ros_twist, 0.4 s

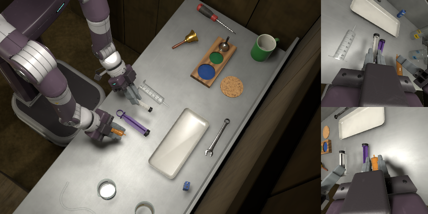R 532 -125 78, 56 35 -75, 10 -93 -35, 22. L 510 8 95, 71 -16 -68, 10 -94 33, 13. Camera 805 -426 1384, -15 33 -93, 83 56 7

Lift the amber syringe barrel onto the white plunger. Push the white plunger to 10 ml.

right_twist: {linear: {x: 0.064, y: 0.063, z: 0.027}, angular: {x: 0.92, y: 0.39, z: -0.27}}
right_gripper: {position: 0.000}
left_twist: {linear: {x: -0.092, y: -0.050, z: 0.082}, angular: {x: -0.96, y: 0.16, z: 0.27}}
left_gripper: {position: 0.000}
